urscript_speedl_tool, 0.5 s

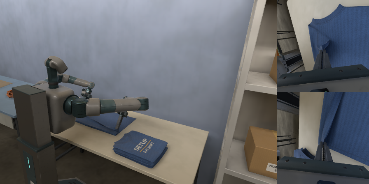R -147 820 1418, -28 79 -54, 37 61 70, 4. L -548 788 1739, -28 79 -55, 36 61 70, 4. Base. Camera 1664, 1 32 95, 100 -5 0

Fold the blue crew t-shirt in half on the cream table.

speedl(in_tool([0.001, 0.021, 0.017, 0.18, -0.01, -0.01]), a=5) # right
rq_move(252) # right
speedl(in_tool([0.001, 0.056, 0.049, 0.20, -0.01, 0.00]), a=5) # left
rq_move(250) # left
set_base([0.000, 0.000, 0.000])
